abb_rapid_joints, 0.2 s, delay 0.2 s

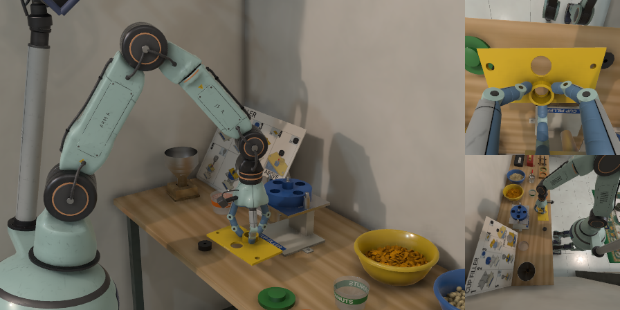R joints 16 14 117 5 39 -88, 381 -115 856, 0 0 -100, 37 93 0, 36, tips 0 -28 146, 21 12 146, -23 13 146. Torso joints 181. Base. Camera -334 -1313 1584, 46 82 -34, 87 -49 -1
MoveAbsJ [16.2,13.8,116.7,4.9,39.5,-87.9], vmax, fine, tool0;
g_MoveTo 36.2;
Set_thumb [0.0,-27.6,146.4];
Set_index [21.3,12.3,146.0];
Set_middle [-22.5,13.1,146.1];
Set_torso [180.8];
Set_base [0.0,0.0,0.0];

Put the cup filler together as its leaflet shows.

MoveAbsJ [15.3,9.9,110.9,3.7,49.6,-85.2], vmax, fine, tool0;
g_MoveTo 21.6;
Set_thumb [0.0,-13.7,141.2];
Set_index [6.5,3.6,138.9];
Set_middle [-6.5,1.1,138.1];
Set_base [0.1,0.0,0.0];
